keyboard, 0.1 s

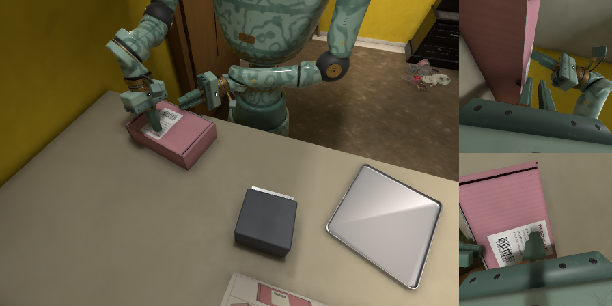R -229 461 437, 7 97 -25, -54 -17 -82, 0. L -161 451 526, -84 3 -54, -3 -100 0, 13. Base. Camera 546, -3 81 59, 100 3 0

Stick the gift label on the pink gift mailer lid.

R> d2 r10 w2 i1 l1 z14 L> d11 r7 s7
